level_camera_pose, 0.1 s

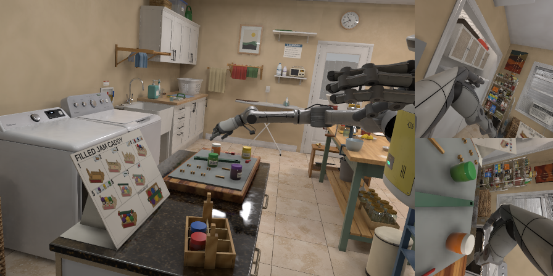R 90 387 1641, -37 72 59, -85 0 -53, 40, tips 12 12 134, 16 89 135, 7 47 80, -11 43 71. L 221 30 469, -76 34 56, 65 40 64, 104, tips 9 10 133, 25 -112 135, 6 -113 135, -11 -113 131. Base. Camera 1465, 2 23 97, 100 -9 0
R522597660463572559415500447040t500500500i500500500m500500500r500500500 L555507367424534556565540564104t500500500i500500500m500500500r500500500 B500500500

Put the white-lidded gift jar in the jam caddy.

R523599665463571560415500447040m500501499
